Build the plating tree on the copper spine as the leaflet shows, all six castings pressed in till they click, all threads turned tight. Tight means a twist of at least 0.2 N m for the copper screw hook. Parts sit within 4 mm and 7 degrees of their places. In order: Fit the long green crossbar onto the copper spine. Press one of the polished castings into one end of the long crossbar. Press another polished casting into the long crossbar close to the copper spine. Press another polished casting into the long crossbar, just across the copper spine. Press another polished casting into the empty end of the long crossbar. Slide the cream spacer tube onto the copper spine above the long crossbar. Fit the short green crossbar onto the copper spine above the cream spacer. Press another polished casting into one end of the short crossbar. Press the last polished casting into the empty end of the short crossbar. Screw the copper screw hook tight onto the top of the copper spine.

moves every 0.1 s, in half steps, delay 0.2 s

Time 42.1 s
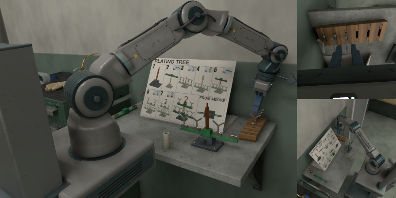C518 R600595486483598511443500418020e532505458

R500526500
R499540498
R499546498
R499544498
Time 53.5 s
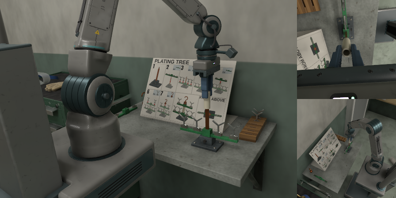C518 R547570461499600500438500421020e481457443

R500560500
R500548500
R500534500
R500524500
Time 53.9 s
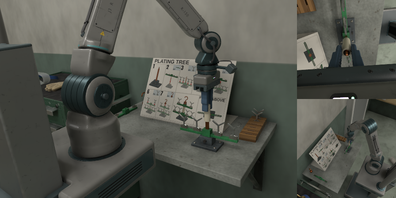C518 R547582461499600500438499421020e487461449

R500518500
R500510500
R500504500
hold
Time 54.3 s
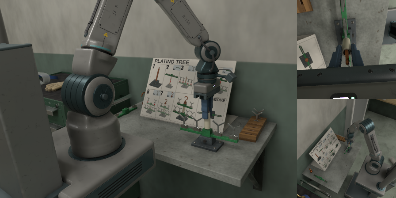C518 R547588461499600500438500421020e491464451

hold
R500500500500500500514
R500496500
R500480500
R497464503
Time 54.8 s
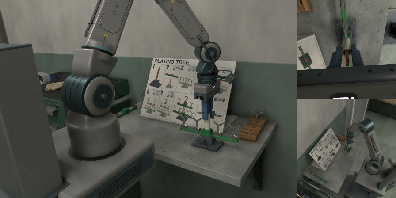C518 R547589461499600500438499421025e491464451

R481464518
R462478539500498500510
R439496567500492500500
R420508588500482500500
